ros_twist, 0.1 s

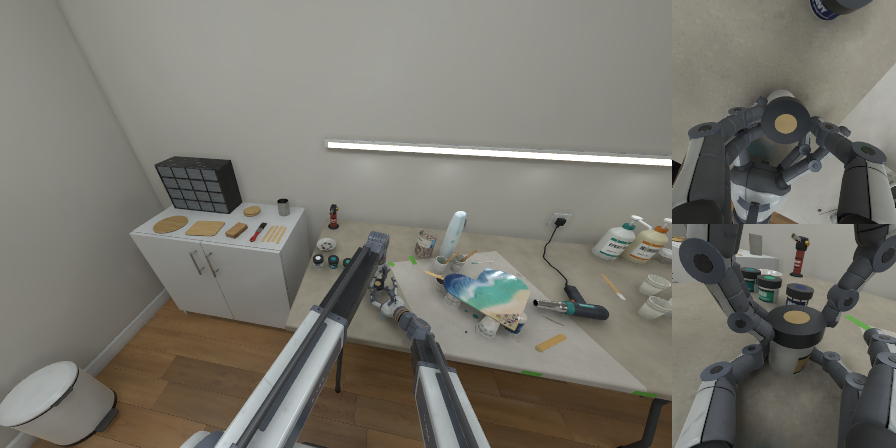R 691 -43 23, 79 56 -26, 61 -77 19, 66, tips 0 -22 148, 12 89 138, -12 33 147. L 699 -43 62, 8 -9 -99, 75 -65 12, 45, tips 0 35 145, 12 -28 146, -12 -27 146. Camera 48 16 807, 81 15 -57, 18 -98 0

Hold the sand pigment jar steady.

right_twist: {linear: {x: 0.000, y: 0.000, z: 0.000}, angular: {x: 0.00, y: 0.00, z: 0.00}}
right_gripper: {position: 0.051}
right_thumb: {thumb_x: 0.000, thumb_y: 0.000, thumb_z: 0.000}
right_index: {index_x: 0.000, index_y: 0.000, index_z: 0.000}
right_middle: {middle_x: 0.000, middle_y: 0.000, middle_z: 0.000}
left_twist: {linear: {x: 0.005, y: 0.007, z: -0.017}, angular: {x: 0.09, y: 0.13, z: 0.00}}
left_gripper: {position: 0.031}
left_thumb: {thumb_x: 0.000, thumb_y: 0.000, thumb_z: 0.000}
left_index: {index_x: 0.000, index_y: 0.000, index_z: 0.000}
left_middle: {middle_x: 0.000, middle_y: 0.000, middle_z: 0.000}
